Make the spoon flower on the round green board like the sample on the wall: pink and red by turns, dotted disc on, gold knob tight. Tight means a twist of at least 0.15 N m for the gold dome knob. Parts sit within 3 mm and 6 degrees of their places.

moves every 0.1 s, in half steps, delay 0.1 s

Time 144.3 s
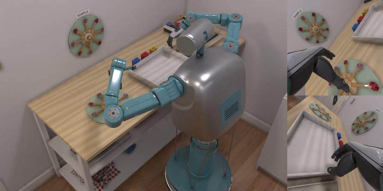C543 R558802701500600500402500481031t515524624i524570626m506570625e654753686 L460789597500600500541499409096t515512623i521394624m504394625e460768513

B502455452
B501463461
B501472470
B501482480
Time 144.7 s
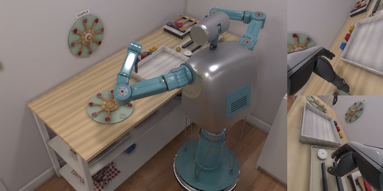C543 R594802716500600500400500495031t515524624i524570626m506570625e683753688 L482789627500600499528499404096t515512623i521394624m504394625e469768541

B501492490
hold
hold
hold
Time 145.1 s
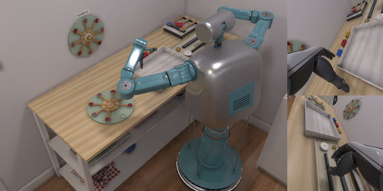C543 R600802718500600500400500498031t515524624i524570626m506570625e687753688 L486789632500600500526500403096t515512623i521394624m504394625e470768545

hold
hold
hold
R504502509
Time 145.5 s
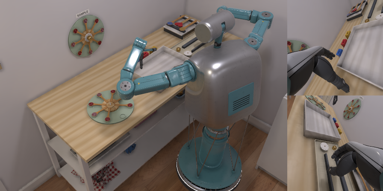C543 R600802718500600500400500498031t515524624i524570626m506570625e687753688 L486789632500600500526500403096t515512623i521394624m504394625e470768544

R509504520500504500500
R516506537500522500500
R523506552500544500500
R531510566500572500500
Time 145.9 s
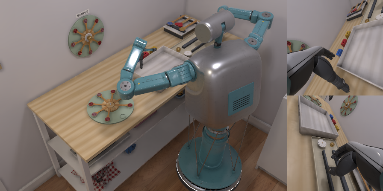C543 R603803725500600500401500514031t515524624i524570626m506570625e688753687 L486789632500600500526500403096t515512623i521394624m504394625e470768545

R533512574502594500500
R534512578502606500500e501486498
R534512578502608500500
R534514580502606500500
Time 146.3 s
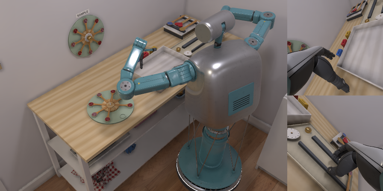C543 R611806741500600499436501577031t515524624i524570626m506570625e689752686 L486789632500600500526500403096t515512623i521394624m504394625e470767544

R534516580502606500500
R534516580502608500500
R534516580502608500500e420494536
R534520578501608498500e402494537
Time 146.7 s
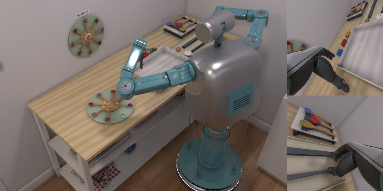C543 R618809759499600499509501600031t515524624i524570626m506570625e677751693 L486789632500600500526500403096t515512623i521394624m504394625e470767545

R534522576501604498500e391506534
R528522563501584498500e397518526
R520522547501562498500e413522516
R513518528501534498500
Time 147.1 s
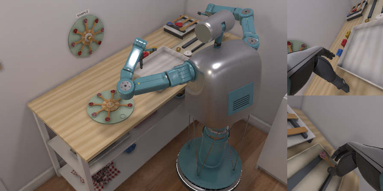C543 R624814772499600499565501576031t515524624i524570626m506570625e656754698 L486789632500600500526500403096t515512623i521394624m504394625e470768545

R505514513
R503508505
hold
hold
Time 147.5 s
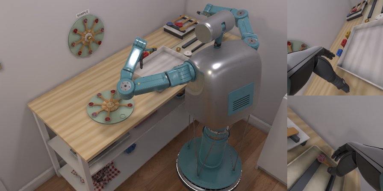C543 R625816774500600500569500572031t515524624i524570626m506570625e653755699 L486789632500600500526500403096t515512623i521394624m504394625e470768545

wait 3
R498500499
hold
R498500499
hold
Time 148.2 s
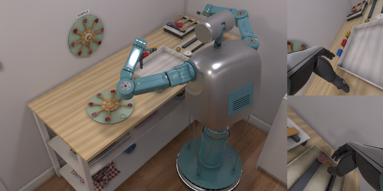C543 R625816774500600500569500573031t515524624i524570626m506570625e653755699 L486789632500600500526500403096t515512623i521394624m504394625e470768545

hold
hold
R506508500500502500500t500506500i500494500m500495500
R513518501500504500500
R513524501500504500500i500494500m500495500
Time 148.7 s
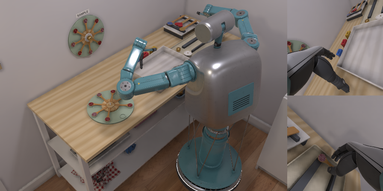C543 R626818774500600500570500572023t515528625i524566626m506567625e653756699 L486789632500600500526500403096t515512623i521394624m504394625e470768545

R504526501t500505500i500494500m500495500
R500524500t500504500i500494500m500495500
R500518500t500504500i500494500m500495500
R500510500t500505500i500494500m500495500
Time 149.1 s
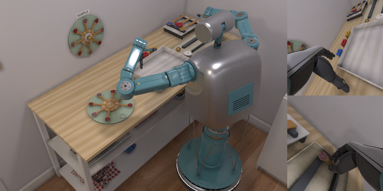C543 R627822774500600500570500571012t515533625i524559626m506561625e653759699 L486789632500600500526500403096t515512623i521394624m504394625e470768545

Rt500505500i500494500m500495500
R500500500t500505500i500493499m500495500
Rt500502499i500497499m500499500
Rt500508497i499496498m500498498
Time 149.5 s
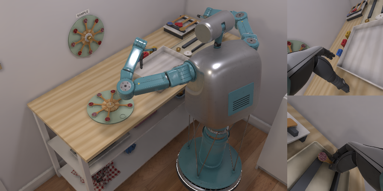C543 R627823774500600500570500571007t515534625i525555626m506557626e653759699 L486789632500600500526500403096t515512623i521394624m504394625e470768545

Rt501513495i498495497m500496497
R500500500t502515495i498493497m500494497
R500492500
R500480500500498500500
